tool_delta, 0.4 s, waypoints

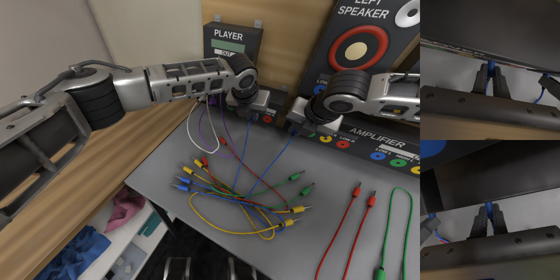R 262 354 352, 6 90 42, 86 16 -48, 12. L 142 354 417, 36 88 32, 86 -17 -49, 12. Base. Head 0 49. Camera 1243, 0 75 66, 100 0 0

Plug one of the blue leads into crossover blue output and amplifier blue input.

R508501507500505500488 L502499506500499500488 B500500500
